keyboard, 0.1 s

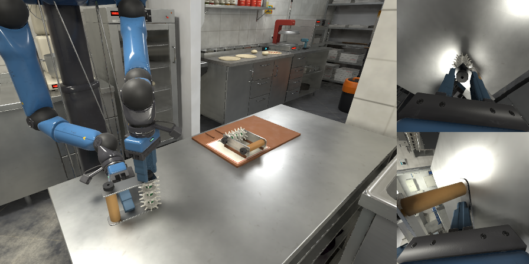R -198 491 495, 46 52 -72, -28 86 44, 0. L -140 385 517, 0 100 -1, -33 0 -95, 37. Base. Camera 509, 0 45 89, 100 -1 0

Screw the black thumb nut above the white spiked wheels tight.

L> x15
